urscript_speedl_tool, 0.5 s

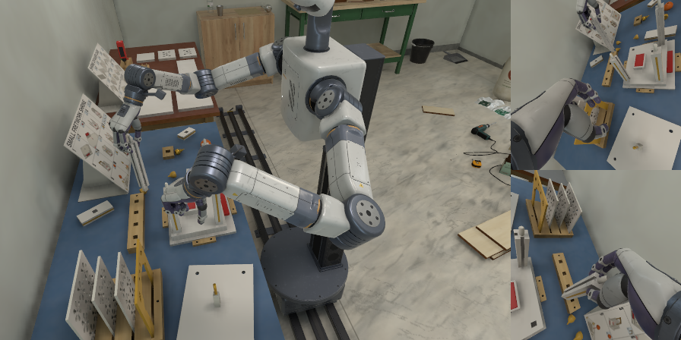R -408 599 875, 0 100 -1, -54 -1 -84, 20, tips 15 30 124, 24 65 125, 6 65 125, -10 43 56, -22 42 51. L -160 567 539, 0 100 0, 81 0 -59, 42, tips 15 -18 124, 24 -75 125, 6 -75 126, -10 -40 66, -21 -39 59. Base. Camera 895, -1 63 78, 100 1 0

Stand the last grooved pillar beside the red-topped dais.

speedl(in_tool([0.029, -0.089, 0.040, 0.00, 0.01, -0.72]), a=5) # right
rq_move(242) # right
set_thumb([0.000, 0.000, 0.000]) # right
set_index([0.000, 0.000, 0.000]) # right
set_middle([0.000, 0.000, 0.000]) # right
set_ring([0.000, 0.000, 0.000]) # right
set_little([0.000, 0.000, 0.000]) # right
speedl(in_tool([0.000, 0.000, 0.000, 0.00, 0.00, 0.00]), a=5) # left
rq_move(144) # left
set_thumb([0.000, 0.000, 0.000]) # left
set_index([0.000, 0.000, 0.000]) # left
set_middle([0.000, 0.000, 0.000]) # left
set_ring([0.000, 0.000, 0.000]) # left
set_little([0.000, 0.000, 0.000]) # left
set_base([0.000, 0.000, 0.000])
